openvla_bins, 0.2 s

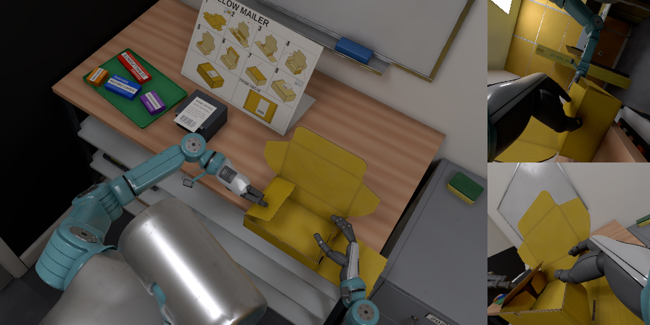R 204 189 1282, -74 -50 44, 65 -69 31, 56, tips 26 35 125, 21 103 125, 10 108 125. L 38 100 1316, 64 48 60, -53 -29 80, 25, tips 15 -19 124, 15 -76 125, 6 -43 75. Base. Camera 1991, 4 -55 -83

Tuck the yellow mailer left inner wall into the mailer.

128 128 128 128 128 128 107 128 130 127 128 128 128 128 128 128 128 128 128 128 128 128 66 128 128 128 128 128 128 128 128 128 128 128 128
